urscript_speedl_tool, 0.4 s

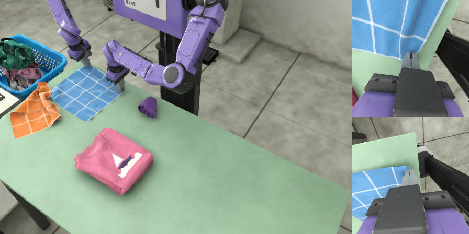R -426 1004 1189, 11 98 17, 53 -21 82, 2. L -252 1021 1038, -1 100 1, 54 0 84, 5. Base. Camera 1835, 0 76 65, 100 0 0

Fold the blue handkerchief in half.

speedl(in_tool([-0.001, -0.003, -0.008, -0.02, 0.01, 0.00]), a=5) # right
rq_move(255) # right
speedl(in_tool([-0.001, -0.003, -0.008, -0.01, -0.01, 0.00]), a=5) # left
rq_move(255) # left
set_base([0.000, 0.000, 0.000])
